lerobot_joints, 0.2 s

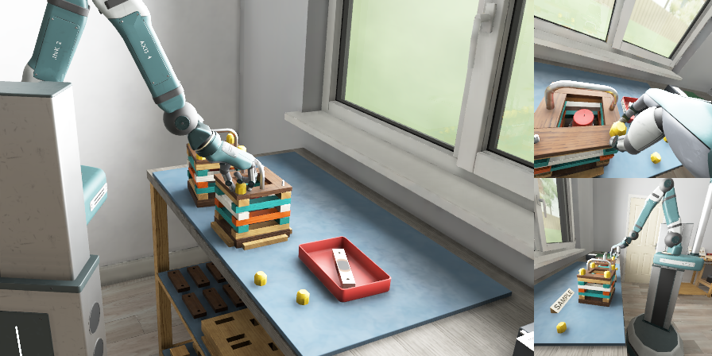R joints 73 12 144 -20 29, 211 -404 173, 32 -7 -94, -10 -99 4, 13, tips 13 26 125, 15 65 126, 6 44 73. Torso joints 663. Base. Camera -1035 -507 714, 92 3 -38, 4 -100 3
{"j1.pos": 73.4, "j2.pos": 12.5, "j3.pos": 143.8, "j4.pos": -19.5, "j5.pos": 28.7, "grip.pos": 14, "thumb_x.pos": 13.0, "thumb_y.pos": 26.4, "thumb_z.pos": 124.7, "index_x.pos": 15.1, "index_y.pos": 65.2, "index_z.pos": 125.6, "middle_x.pos": 6.5, "middle_y.pos": 43.8, "middle_z.pos": 73.5, "t1.pos": 662.6, "forward.pos": 0.0, "left.pos": 0.0, "turn_left.pos": 0.0}

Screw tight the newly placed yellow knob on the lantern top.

{"j1.pos": 71.9, "j2.pos": 11.9, "j3.pos": 139.8, "j4.pos": -11.7, "j5.pos": 6.7, "grip.pos": 22, "thumb_x.pos": 14.3, "thumb_y.pos": 20.7, "thumb_z.pos": 124.8, "index_x.pos": 15.1, "index_y.pos": 70.5, "index_z.pos": 125.6, "middle_x.pos": 6.4, "middle_y.pos": 43.9, "middle_z.pos": 73.7, "t1.pos": 662.7, "forward.pos": 0.1, "left.pos": 0.0, "turn_left.pos": 0.0}
